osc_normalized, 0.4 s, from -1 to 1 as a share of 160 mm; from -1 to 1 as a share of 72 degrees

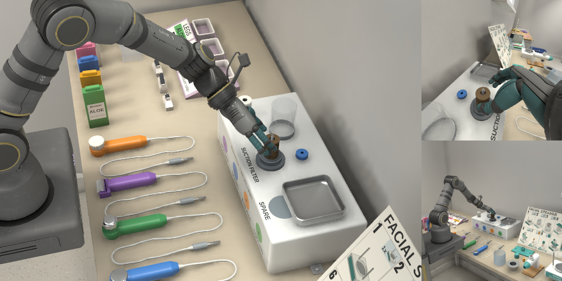R 578 -1 72, 62 -2 -79, -4 -100 -1, 51, tips 13 8 105, 18 71 106, 3 71 106. Base. Camera 248 -866 960, 17 70 -70, 97 -25 -1

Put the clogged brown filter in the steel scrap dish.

[0.020, -0.002, -0.031, 0.000, 0.000, 0.000, -0.27, 0.000, 0.000, 0.000, 0.000, 0.000, 0.000, 0.000, 0.000, 0.000, 0.000, 0.000, 0.000]
